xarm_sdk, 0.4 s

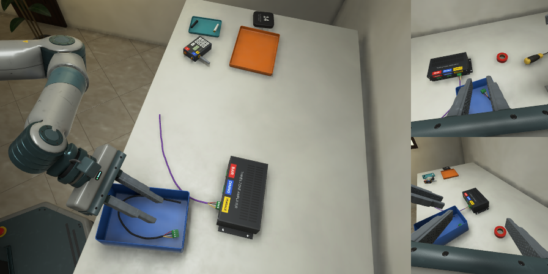R 505 -395 254, 78 38 -51, 34 -93 -16, 128. L 561 -197 203, 55 -47 -69, -65 -76 0, 34. Camera 559 -392 835, 25 43 -87, 91 -42 6
right.set_servo_cartesian([505.4, -394.5, 254.2, -162.0, -57.8, 4.9])
right.set_gripper_position(850)
left.set_servo_cartesian([560.8, -196.9, 203.4, 180.0, -46.2, -40.6])
left.set_gripper_position(228)

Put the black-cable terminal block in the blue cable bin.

right.set_servo_cartesian([505.6, -394.4, 254.1, -162.2, -57.8, 5.0])
left.set_servo_cartesian([560.2, -195.5, 210.8, 180.1, -47.1, -40.7])
